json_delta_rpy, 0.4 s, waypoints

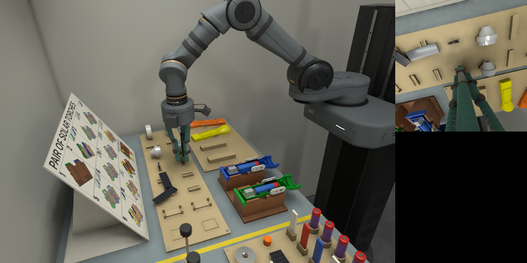R 615 -78 835, 0 0 -100, 49 -87 0, 20. Base. Camera 768 640 1324, -25 -84 -48, -95 31 -6

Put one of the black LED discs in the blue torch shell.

{"arm": {"position": {"x": 0.0, "y": 0.0, "z": -3.8}, "rotation": {"roll": -0.2, "pitch": -0.4, "yaw": 0.0}}}
